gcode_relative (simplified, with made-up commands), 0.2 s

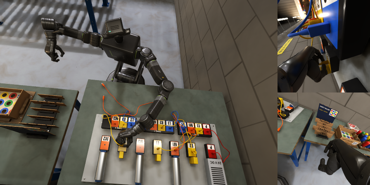R 422 -320 984, 0 26 -97, 100 0 0, 12, tips 18 27 106, 17 66 108, 7 43 74, -10 40 66, -21 39 59. L 809 301 872, 87 7 -49, -10 99 -4, 1, tips 16 -35 106, 19 -57 108, 7 -45 62, -10 -43 56, -22 -42 51. Base. Camera 878 362 1742, -47 -9 -88, -33 94 8

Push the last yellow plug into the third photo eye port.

T1 G91 G1 X0.4 Y0.3 Z-0.1 A0.0 B0.0 C0.0 S12.9
T2 G91 G1 X-0.8 Y0.6 Z3.3 A0.0 B0.0 C0.0 S0.2
T2 M100 (thumb) -0.6 4.3 2.7
T2 M100 (index) -0.8 -3.9 3.0
